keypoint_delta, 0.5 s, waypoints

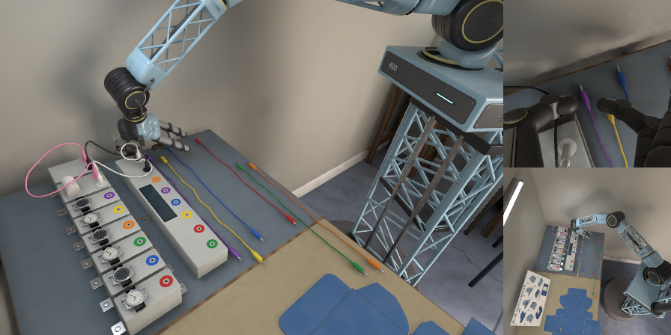R -289 578 798, -4 92 38, 94 -9 32, 28, tips 0 -27 158, 30 125 157, 0 24 160, -30 125 157. Base. Camera 612, 6 61 79, 100 -9 0

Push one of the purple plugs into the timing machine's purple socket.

R500508500504500502496500498t500500500m500500500r500500500 B500500500
